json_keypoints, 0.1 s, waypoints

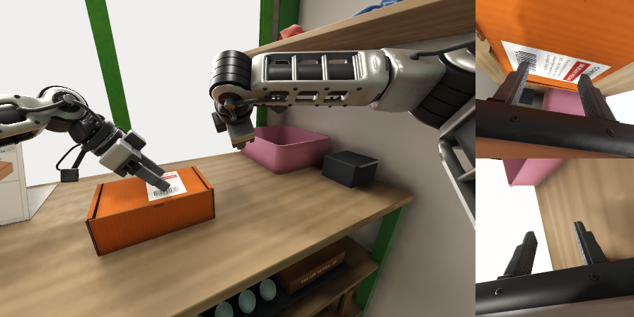R 549 -225 178, 73 -36 -59, -64 -4 -77, 50. L 548 -32 96, 6 -64 -76, 100 7 2, 65. Base. Head -24 21. Camera 124 -38 291, 85 -38 -36, -41 -91 0
{"right": {"points": [462.0, -181.5, 248.2, 571.6, -223.3, 204.8, 526.6, -226.1, 150.8]}, "left": {"points": [541.2, 45.4, 188.0, 591.0, -28.6, 97.1, 505.9, -34.9, 95.6]}, "base": [0.0, 0.0, 0.000], "head": [-0.417, 0.366]}

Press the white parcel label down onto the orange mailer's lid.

{"right": {"points": [463.4, -180.6, 247.4, 572.5, -223.6, 204.1, 527.5, -226.1, 150.2]}, "left": {"points": [543.1, 45.3, 180.7, 591.2, -28.7, 88.9, 505.9, -35.1, 89.1]}, "base": [-0.1, 0.0, 0.000], "head": [-0.415, 0.366]}
